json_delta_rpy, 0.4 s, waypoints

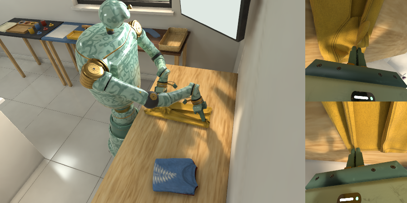R 592 -16 38, 41 -23 -88, 0 97 -26, 2. L 295 24 57, -1 -46 -89, 0 -89 46, 3. Base. Camera 638 -839 1015, -30 64 -71, 94 34 -9

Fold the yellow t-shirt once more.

{"right": {"position": {"x": -0.1, "y": 2.9, "z": -10.5}, "rotation": {"roll": -1.7, "pitch": -0.8, "yaw": 0.0}, "grip": 0.01}, "left": {"position": {"x": -0.6, "y": 4.0, "z": -17.9}, "rotation": {"roll": -2.2, "pitch": -0.2, "yaw": 0.0}, "grip": 0.02}}
